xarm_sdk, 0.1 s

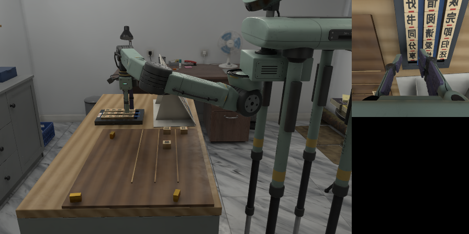R 700 -211 76, 1 0 -100, -1 -100 0, 40. Base. Camera 488 1073 508, -1 -94 -35, -100 1 0
arm.set_servo_cartesian([700.0, -210.8, 76.4, 179.7, -0.3, -0.6])
arm.set_gripper_position(285)
base.move(0.0, 0.0, 0.0)

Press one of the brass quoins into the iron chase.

arm.set_servo_cartesian([707.0, -158.5, 76.5, 180.2, 0.0, -2.1])
base.move(-0.1, -0.1, 0.0)
